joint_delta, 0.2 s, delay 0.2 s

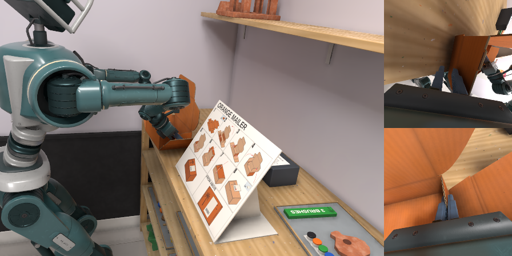R joints 90 10 -119 96 38 -76 116, 539 -32 854, 72 -13 -68, -18 -98 0, 3. L joints 62 44 -60 55 116 -86 -9, 546 270 878, -6 -73 -68, -18 -67 72, 20. Torso joints 375. Base. Camera -115 -1083 1408, 51 77 -37, 85 -53 8

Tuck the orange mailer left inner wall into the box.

R490499491496490507506502 L482463533503558489538528 B500500500
